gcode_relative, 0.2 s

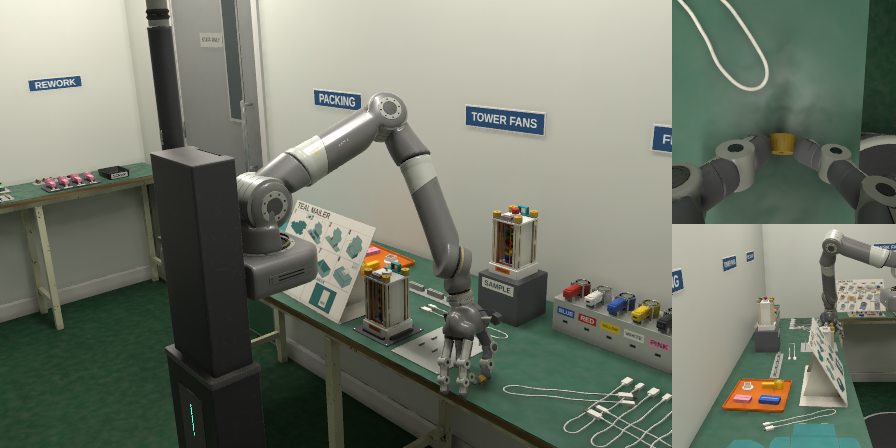R 427 -340 31, 1 -32 -95, -100 -1 -1, 16, tips 0 -22 176, 30 94 177, 0 17 178, -30 95 176. Base. Camera -709 -1259 881, 59 75 -31, 78 -63 -4

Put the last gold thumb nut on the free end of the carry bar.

G91 G1 X0.2 Y-1.3 Z2.2 A6.8 B0.2 C0.1 S0.6
M100 (thumb) 0.0 1.0 0.0
M100 (middle) 0.0 -1.0 0.0
